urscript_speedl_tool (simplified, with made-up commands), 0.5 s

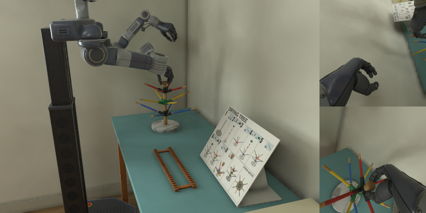R 20 414 1701, 0 100 -1, 91 0 41, 30, tips 16 23 125, 24 69 125, 6 68 125, -10 43 56, -22 42 51. L 80 184 1936, 52 82 25, -66 20 72, 18, tips 15 -30 124, 24 -64 126, 6 -64 125, -10 -40 66, -21 -39 60. Base. Camera 718, -1 32 95, 100 3 0

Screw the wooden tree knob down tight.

right: speedl(in_tool([0.000, -0.002, 0.000, 0.00, 0.00, -1.77]), a=5)
right: rq_move(159)
right: set_thumb([0.000, -0.004, 0.000])
right: set_index([0.000, 0.003, 0.000])
right: set_middle([0.000, 0.003, 0.000])
right: set_ring([0.001, 0.000, 0.008])
right: set_little([0.000, -0.003, 0.007])
left: speedl(in_tool([0.000, 0.000, 0.000, 0.00, 0.00, 0.00]), a=5)
left: rq_move(205)
left: set_thumb([0.000, 0.000, 0.000])
left: set_index([0.000, 0.000, 0.000])
left: set_middle([0.000, 0.000, 0.000])
left: set_ring([0.000, 0.000, 0.000])
left: set_little([0.000, 0.000, 0.000])
set_base([0.000, 0.000, 0.000])
